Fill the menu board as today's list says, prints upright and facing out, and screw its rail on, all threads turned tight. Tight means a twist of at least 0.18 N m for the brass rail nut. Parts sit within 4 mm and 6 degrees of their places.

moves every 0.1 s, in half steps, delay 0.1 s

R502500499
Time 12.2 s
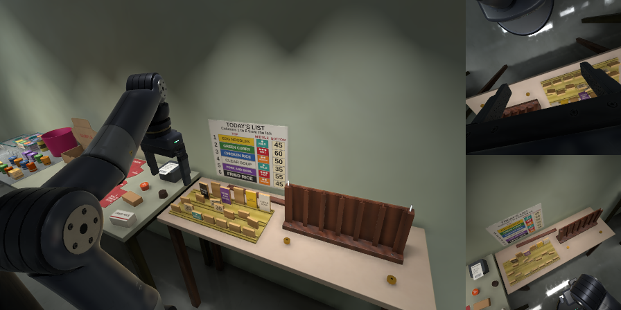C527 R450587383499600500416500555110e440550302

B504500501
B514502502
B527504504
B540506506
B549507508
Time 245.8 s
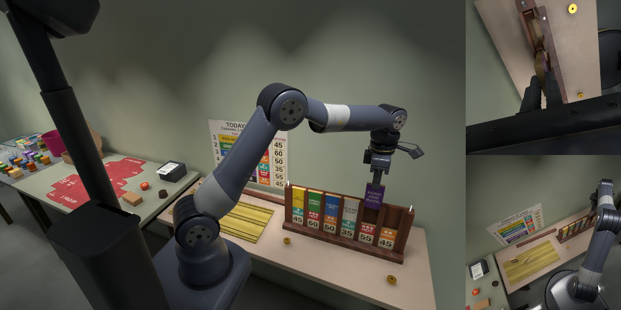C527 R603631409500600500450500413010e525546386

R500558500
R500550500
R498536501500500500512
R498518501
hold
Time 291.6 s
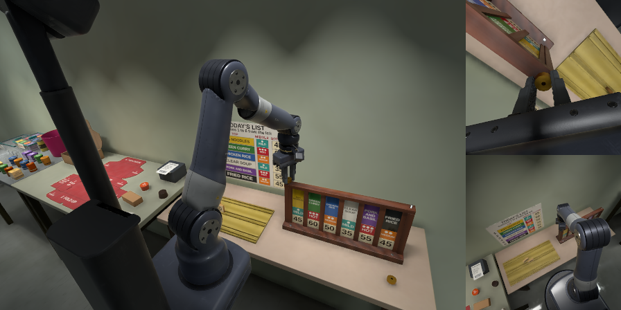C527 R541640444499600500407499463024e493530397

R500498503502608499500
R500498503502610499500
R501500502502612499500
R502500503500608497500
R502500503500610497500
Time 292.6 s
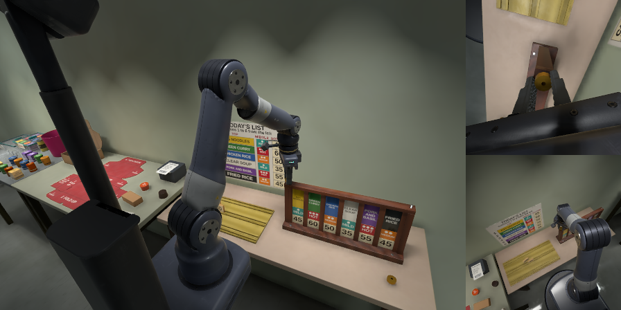C527 R540640444499600501511499599024e492530397

R503500500500610500500
R503500500500610500500
R503500500500612500500
R502500499500610500500
R502500499500608500500
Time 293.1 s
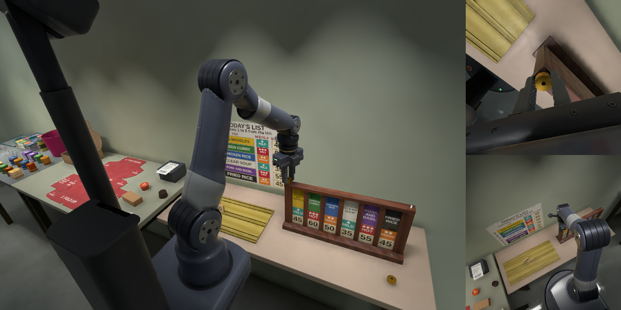C527 R540640444500600501591500542024e492530397

R502500499500608500500
R502500499500604500500
R502500499500566500500
R500500500500522500500
hold
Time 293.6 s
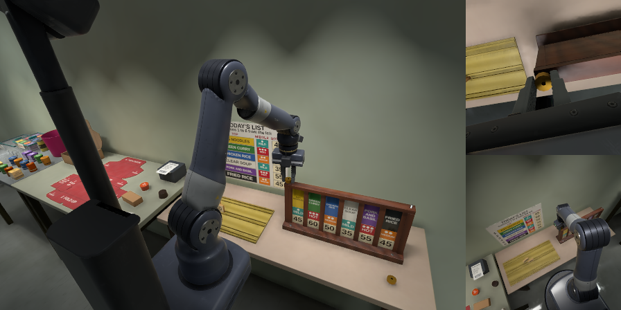C527 R541640444500600500590500456024e492530397

hold
R500500500500500500510
R500500500500500500509
hold
R500498497
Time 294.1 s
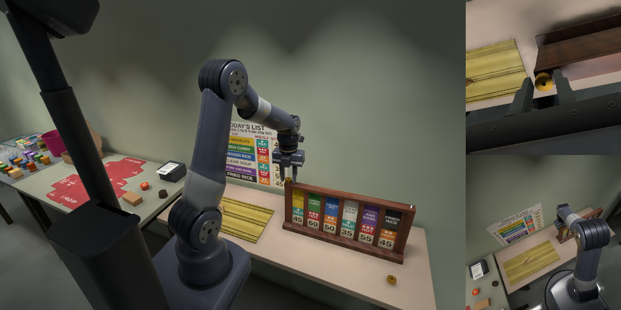C527 R541640444500600500589500455033e493530397

R500498497500492500512
R499498498500454500500
R499500498500414500500
R499500498500394500500
R499500498500392500500
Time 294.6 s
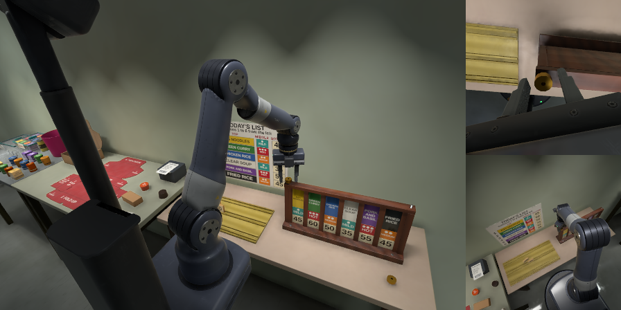C527 R541640444500600500600500497045e492530397

R499498498500390500500
R500498500500390500500
R502500499500390500500
R500500497500390500500
R499500498500390500500
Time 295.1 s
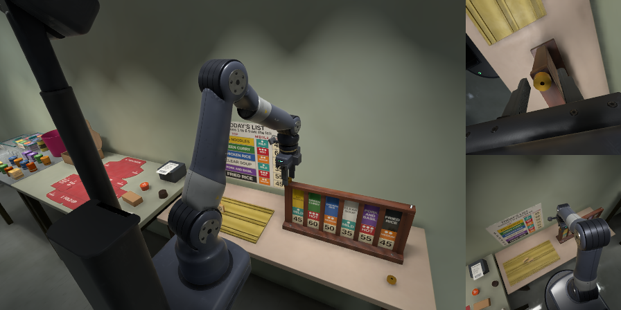C527 R541640444500600501555500584045e493530397

R499498498499390498500
R499498498499390498500
R499498498500392500500
R500500500498390501500
R500500500498390501500
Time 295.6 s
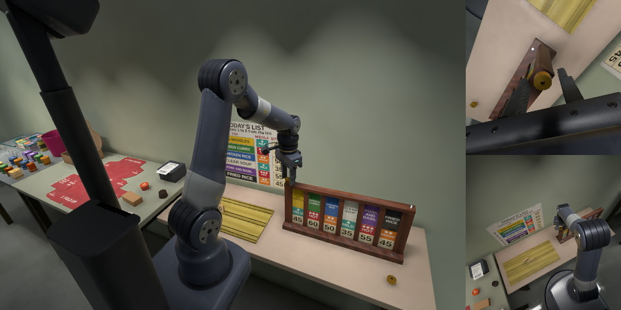C527 R541640444499600500447499585045e493530397

R499500498500392500500
R500498497500390500500
R502498499500388500500
R500500500500392500500
R499500498500390500500
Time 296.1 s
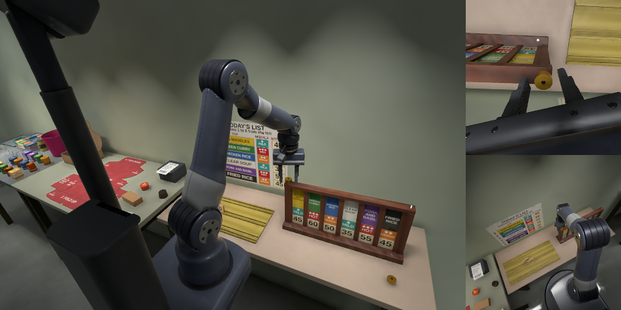C527 R541640444499600500400499509045e493530397

R499500498500390500500
R500498500500390500500
R500498500499390498500
R500498497499390498500
R500500497500392500500
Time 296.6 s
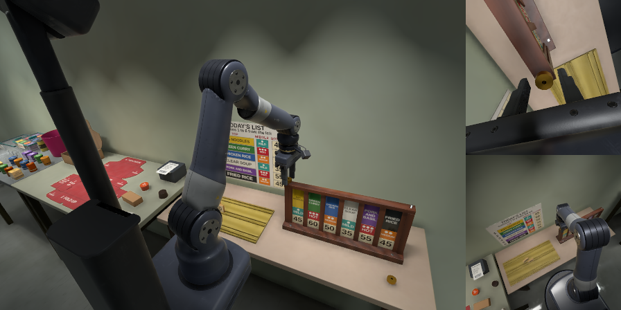C527 R541640444500600499441499419045e493530397

R500500497500392500500
R500500500500390500500
R500498500500388500500
R499498498500398500500
R499498498500434500500
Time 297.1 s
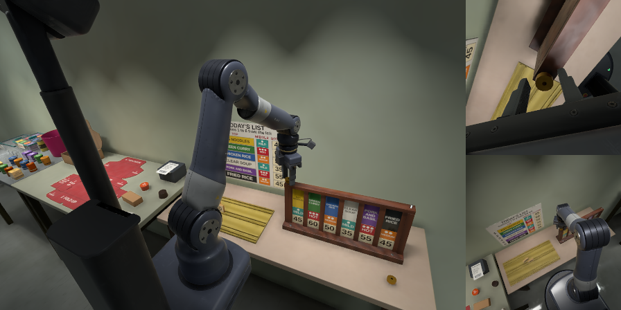C527 R541640444500600500538500408045e493530397

hold
hold
R500500497500500500460
R500500497500500500460
R499500498500500500460
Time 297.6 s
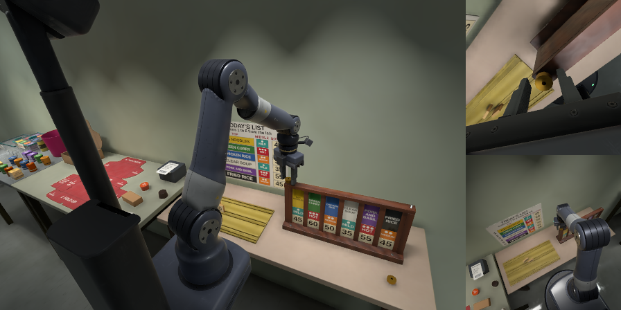C527 R541640444500600500555500417038e492530397

R500500500500500500466
hold
hold
R500500500500508500500
R500500500500546500500
R500500500500588500500
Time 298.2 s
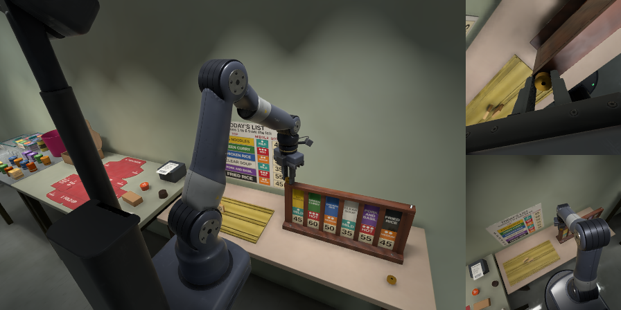C527 R541640444500600500553500415025e492530397

R500500500502604499500
R500500500502610499500
R498500501502610499500
R498500501502612499500
R498500501502610499500
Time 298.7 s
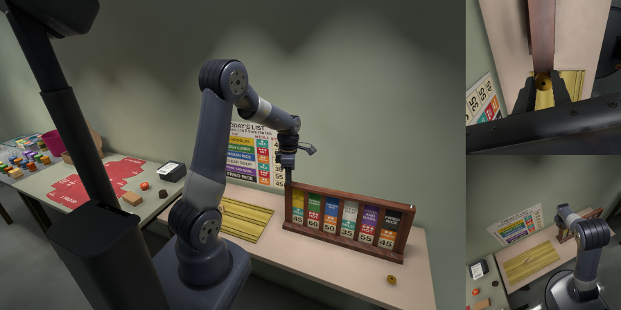C527 R541640444500600499464499407025e493530397

R498500501502612499500
R500500503502610499500
R500500503502610499500
R500500503502610499500
R500500503502610499500
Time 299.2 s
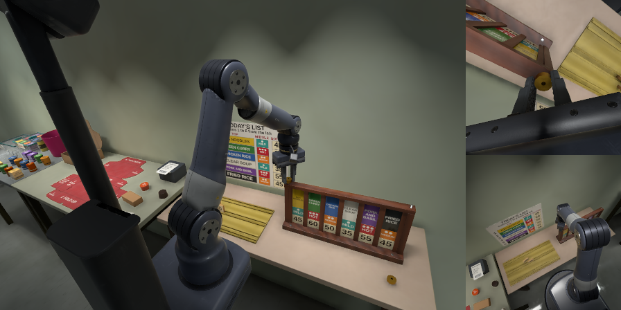C527 R541640444499600499402499482025e493530397

R501500502502610499500
R501500502502612499500
R501500502500612497500
R501500502500610497500
R501500502500610497500
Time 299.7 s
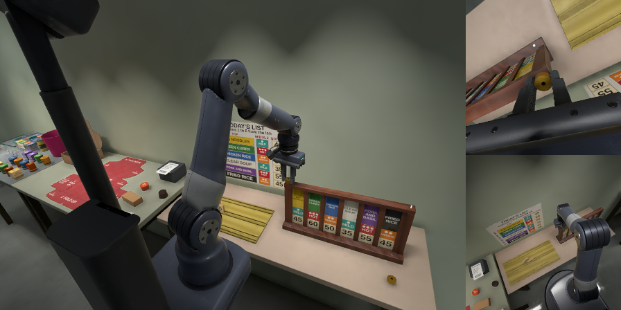C527 R540640444498600500434499575025e493530397

R501500502500610497500
R501500502500608497500
R503500500500610497500
R503500500499610498500
R503500500499612498500
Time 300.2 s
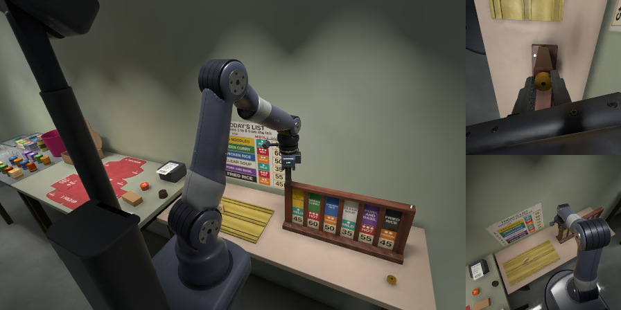C527 R540640444499600501540500591025e493530397

R503500500499608498500
R503500500499608498500
R502500499500612500500
R502500499500608500500
R502500499500610500500
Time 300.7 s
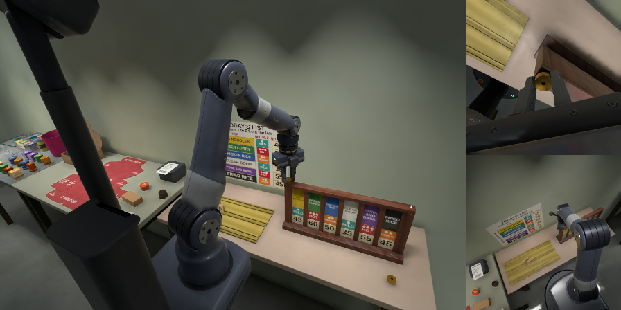C527 R540641444500600501597500523025e492530397

R502500499500602500500
R500500500500562500500
R500500500500524500500
hold
hold
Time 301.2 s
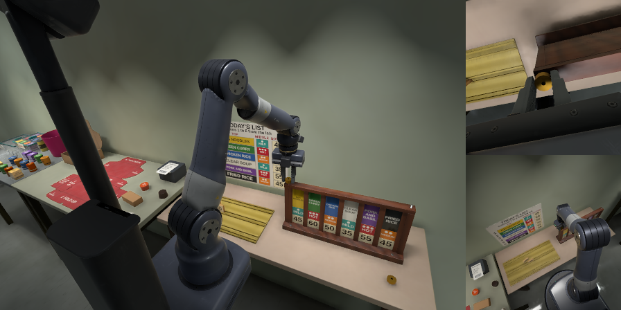C527 R541641444500600500589500455025e493530397

R500500500500500500510
R500500500500500500508
hold
hold
R500500497500492500512
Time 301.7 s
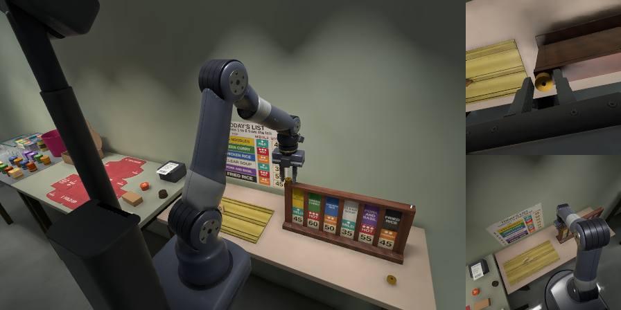C527 R541641444500600500589500455033e493530397

R500500497500454500500
R499498498500416500500
R499498498500398500500
R499500498500392500500
R499500498500394500500
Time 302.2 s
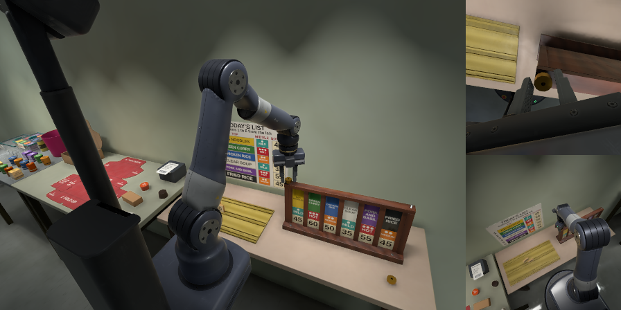C527 R541641444500600500600500506039e493530397

R500498500500392500500
R500498500500394500500
R500500497499394498500
R500500497499392498500
R499498498500394500500
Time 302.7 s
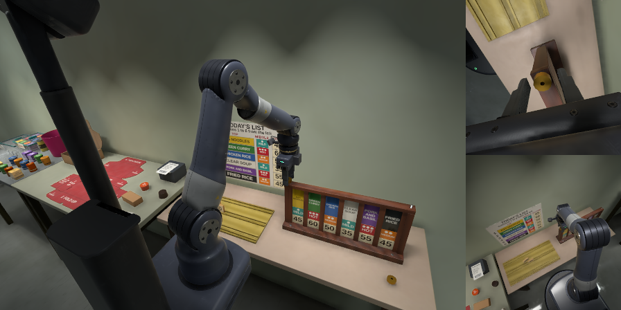C527 R541641444500600501548500588045e493530397

R500498500500394500500
R499500498500394500500
R499500498498392501500
R499500498498392501500
R500500500500392500500
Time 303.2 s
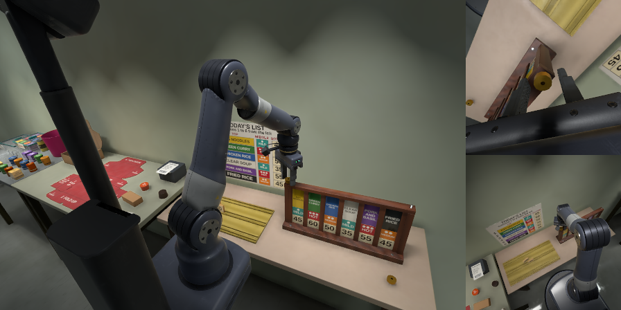C527 R541641444499600500452499588045e493530397

R500498500500392500500
R500498497499392498500
R500500497500394500500
R500500500500392500500
R500498500500394500500
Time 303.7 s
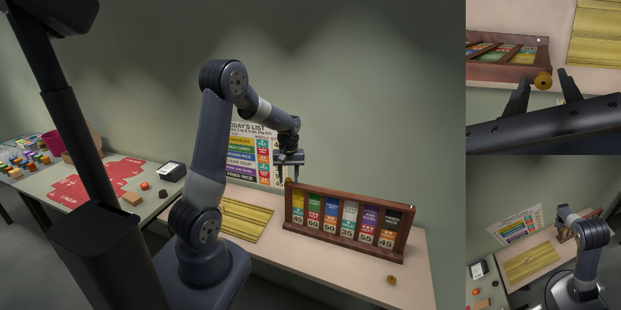C527 R541641444499600500400499505045e493530397

R499498498500394500500
R500498497500392500500
R502500499500392500500
R500500500500392500500
R499500498500394500500
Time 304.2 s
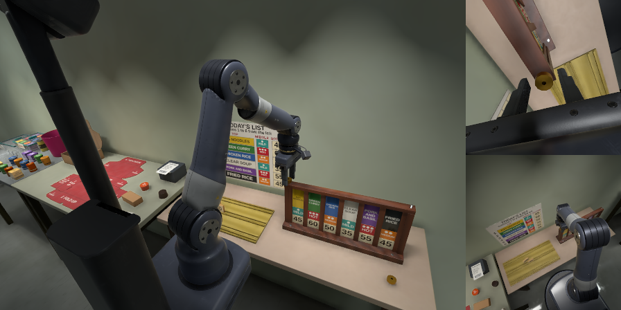C527 R541641444499600500442499419045e493530397

R499498498500398500500
R500498500502436499500
R500498500502476499500
hold
R500500497500502500460
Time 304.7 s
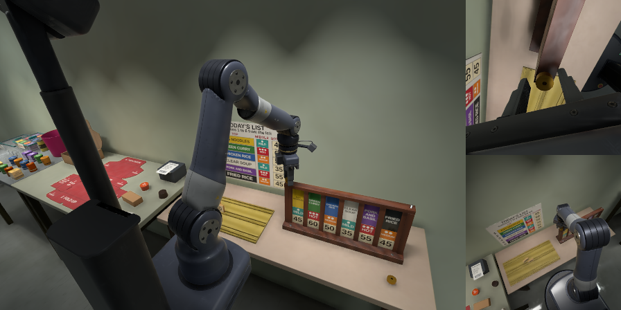C527 R541641444500600500506500400045e493530397

R500500497500502500460
R499500498500500500460
R499500498500500500466
hold
R498498501500500500500
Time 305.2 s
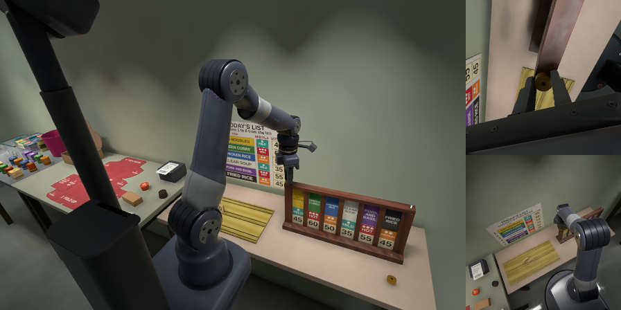C527 R541641444500600500506500400025e493530397

R498498501500508500500
R500500500500544500500
R500500500500584500500
R498500501500604500500
R498500501500608500500
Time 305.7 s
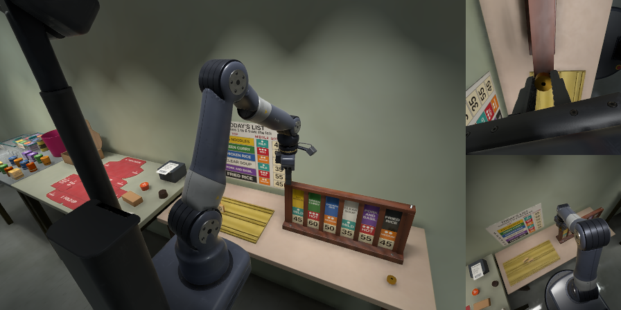C527 R541641444500600500464500407024e493530397

R498500501500606500500
R498500501500608500500
R500500503502608499500
R500500500500466500500
hold
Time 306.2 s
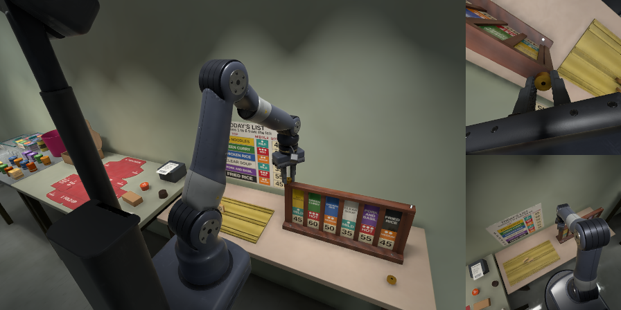C527 R541641444499600499405499468024e493530397

hold
hold
hold
R500500500500506500500
R500500500500514500500
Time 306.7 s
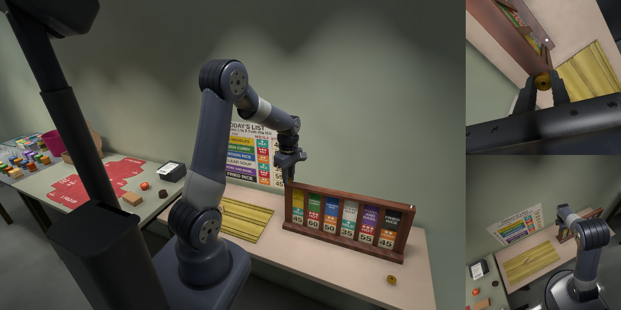C527 R541641444500600499421499438023e493530397

R500500500500520500500
R500500500500520500500
R500500500500514500500
hold
hold
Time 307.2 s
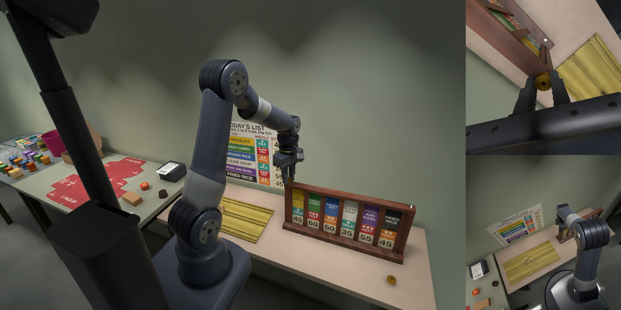C527 R541641444499600499415499448023e493530397

R502500499502508499500
R502500499502512499500
R502500499502516499500
R500500500502516499500
hold
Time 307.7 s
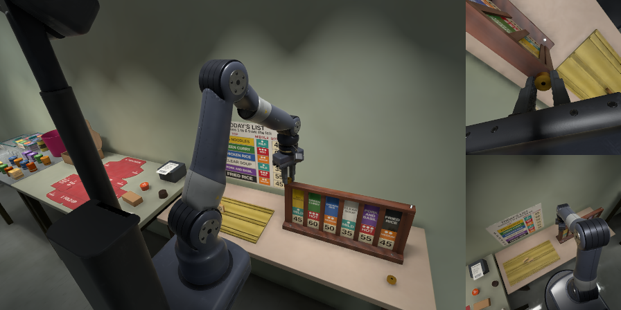C527 R541641444499600499411499454023e493530397

R500500500500506500500
hold
hold
R502500499500510500500
R502500499502516499500
R502500499502518499500
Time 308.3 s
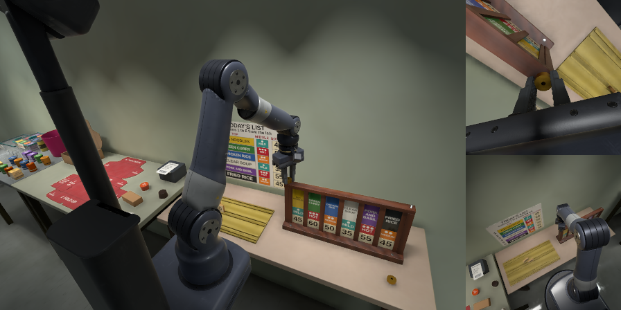C527 R541641444499600499409499458023e493530397

R502500499500518500500
hold
hold
R500500500502506499511
hold
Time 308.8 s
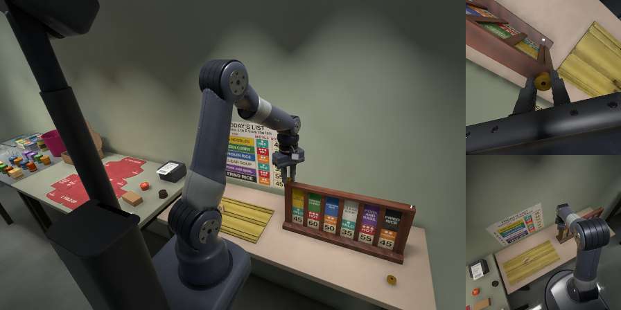C527 R541641444499600499406499466023e493530397

hold
R500498497
R500496497500500500500
R499482498
R498468494500504500514
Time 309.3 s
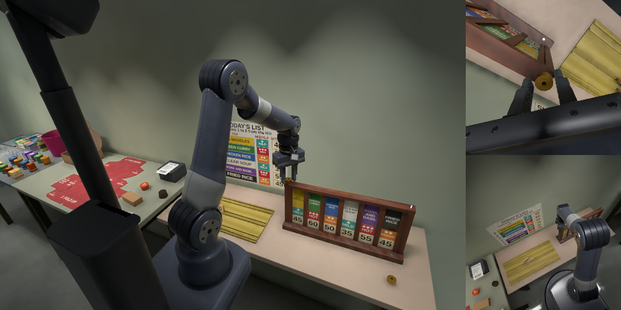C527 R541641444500600500405500468034e493530397

R502472470500524500500
R512488443500548500500
R520510421500564500500
R531530408502568499500
R541540408500562500500
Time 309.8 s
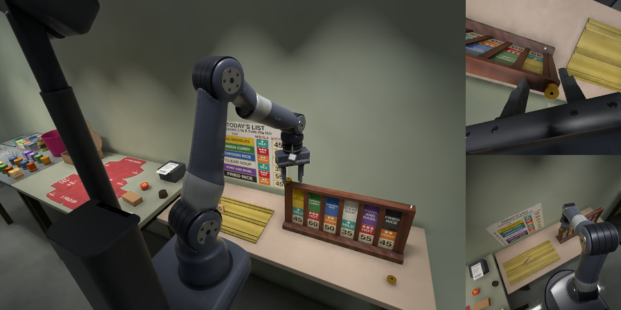C527 R543637433500600500400500499048e490527390

R550546411500552500500
R558548418499538498500
R566548422499530498500
R572548427500522500500
R574550433500514500500
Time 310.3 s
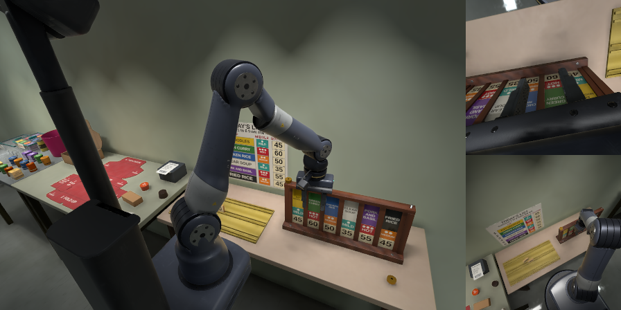C527 R557649410500600500410500543048e502531386

R577552436
R579550442499502498500
R580550443
R579550442
R577550443
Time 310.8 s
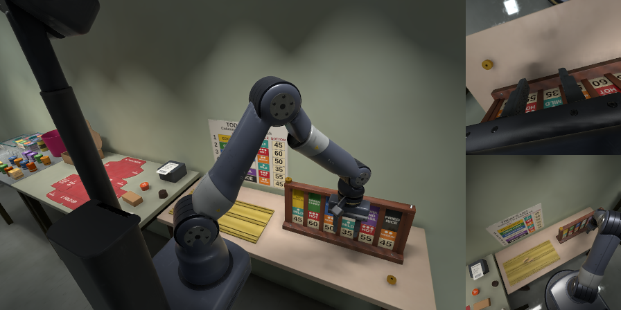C527 R579663393499600500413499549048e522542381

R577552443
R577554446
R573554447
R559548455
R548544463
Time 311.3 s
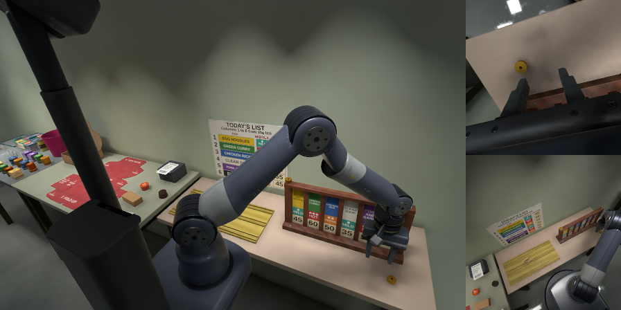C527 R599678377499600500413499549048e539560374

R530534477
R514524489
R505512496
R502502499
hold
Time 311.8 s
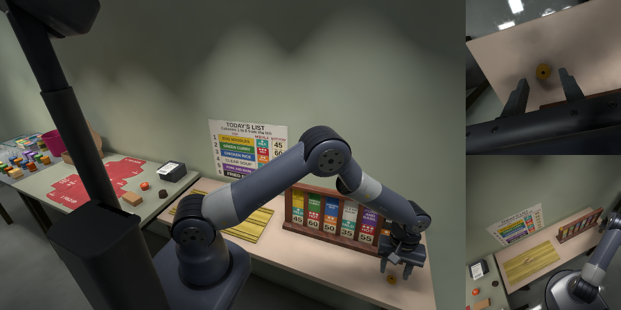C527 R607687372500600500413500549048e545570371

hold
hold
hold
R497498502
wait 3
R497506500500502500490
R497516500500506500500
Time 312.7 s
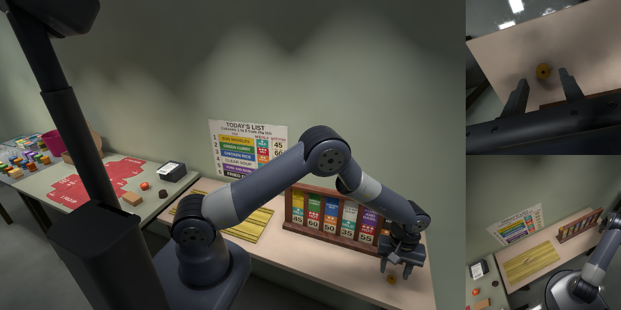C527 R607687372500600500413500549048e545570371

R497524500500506500500
R499528498500506500500
R499526498
R497522500
R497512500
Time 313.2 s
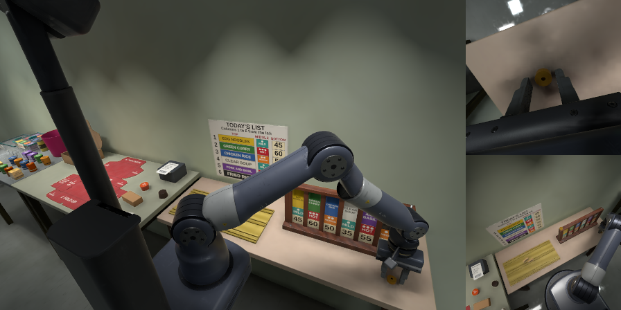C527 R607693372500600500415500553038e547574371

hold
hold
R498498501500500500462
hold
hold
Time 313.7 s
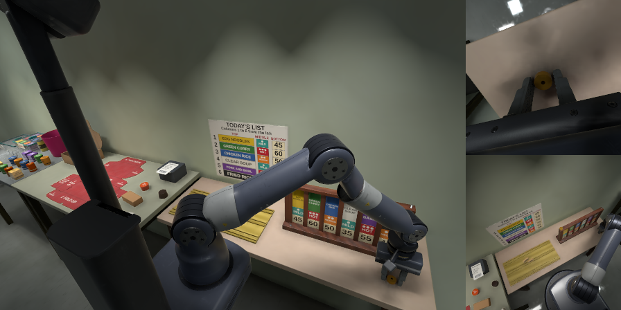C527 R607695372500600500415500553029e548575371

hold
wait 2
R500482500
R501462502500496500500
R502434503500478500500
R502414503500460500500
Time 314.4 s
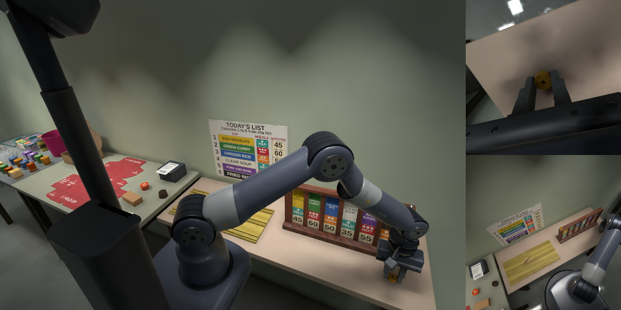C527 R607691372500600500415500552025e546572371

R507400502500442500500
R508404501500430500500
R510402503500424500500
R509408505498424501500
R513412513498424501500
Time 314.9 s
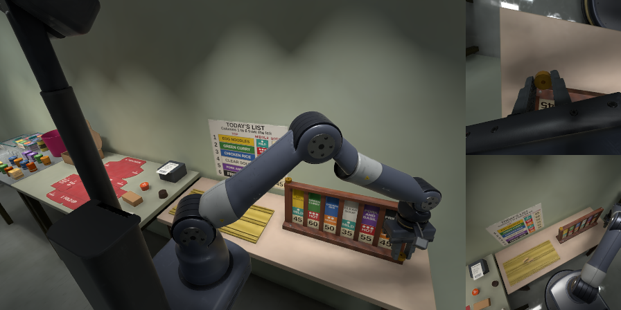C527 R610663373500600500400500492025e538558371

R515418516500424500500
R519420521500424500500
R522426529500424500500
R525432536500424500500
R527436542500422500500
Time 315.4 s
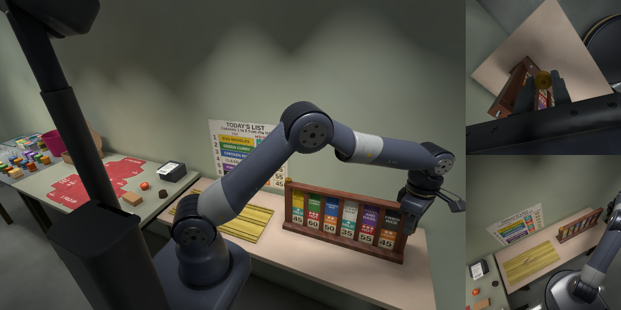C527 R614644378500600500425500434025e535555373

R528448546500428500500
R531460550500434500500
R528470546500444500500
R524480542500456500500
R518486534500468500500
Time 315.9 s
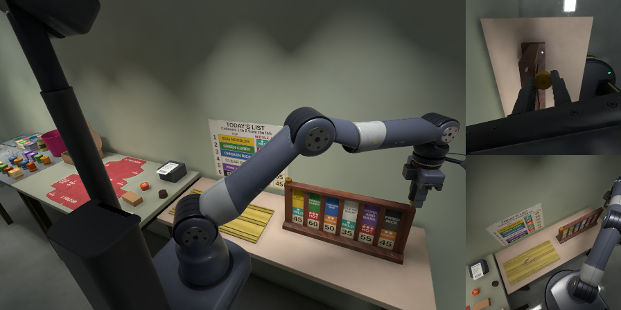C527 R623631390500600500480500402025e539561379

R511492524500478500500
R503496510
R500498503
hold
hold
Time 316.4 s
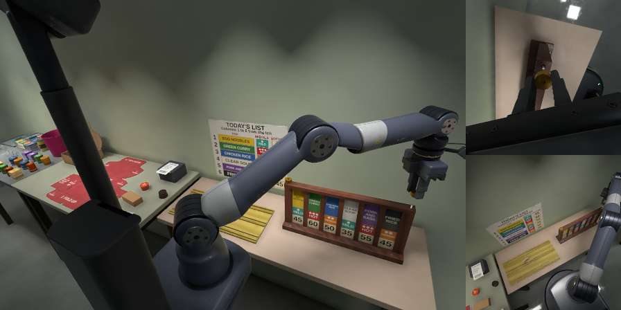C527 R626630396500600500497500400025e542567382

hold
hold
R499496498
hold
R499498498
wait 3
R496502498
R496508498
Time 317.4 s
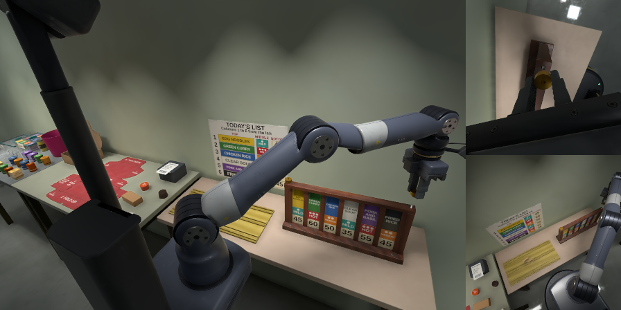C527 R626630395500600500497500400025e542567382

R497510500
R500508500
R499508498
R497510500
R497510500
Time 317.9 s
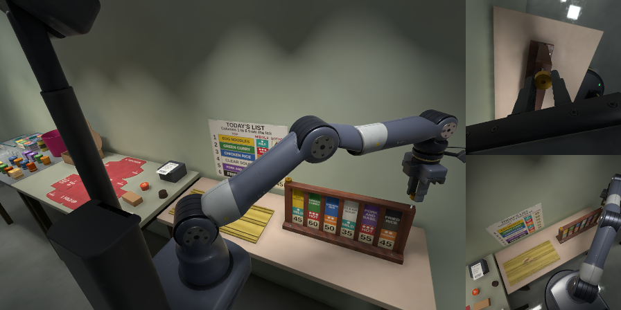C527 R626633395500600500497500400025e543567382

R497508500
R497508500
R497510500
R497510500
R499510498
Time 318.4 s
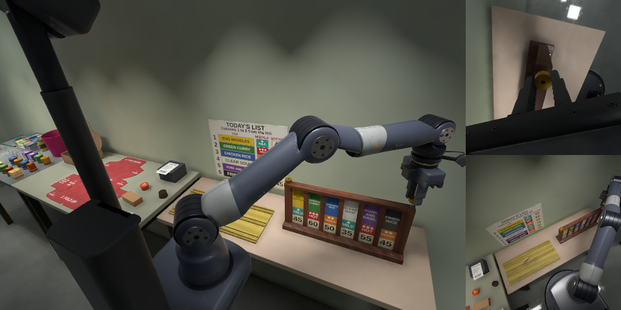C527 R626636395500600500497500400025e543567382

R499508498
R497510500
R497510500
R497510500
R497508500
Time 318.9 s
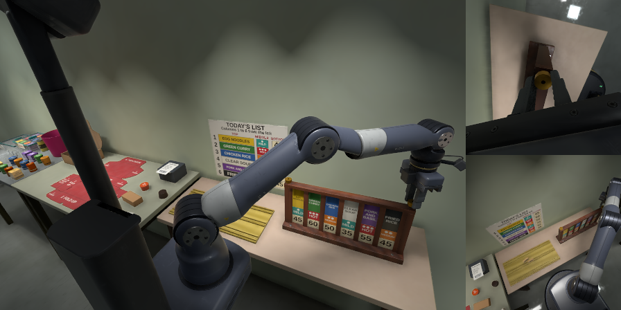C527 R626639395500600500497500400025e543568382

R497508500
R499506498
R497498500
hold
hold
